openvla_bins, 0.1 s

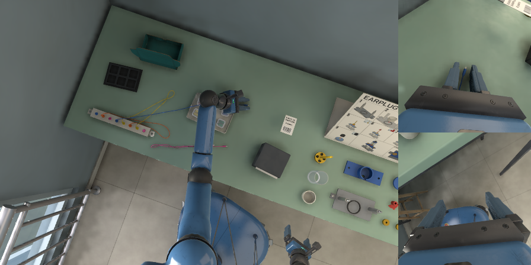R 432 454 1441, 22 -35 91, 80 59 4, 94. L 206 -125 1446, 75 3 66, 4 99 -10, 27. Base. Camera 2245, 0 -10 -99

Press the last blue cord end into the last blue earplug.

128 128 128 128 128 128 255 128 128 128 128 128 128 0 128 128 128
